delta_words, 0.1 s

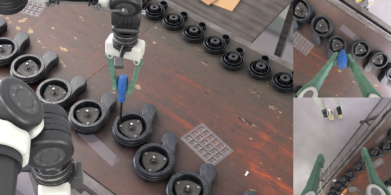R -128 836 416, 0 100 0, -12 0 99, 124. L -34 1051 922, -3 99 -14, -95 1 31, 23. Camera 1241, 2 77 64, 100 -3 0

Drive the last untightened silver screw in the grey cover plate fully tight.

R right 0 L right 1 down 3 near 1 tipaway 0 close 23
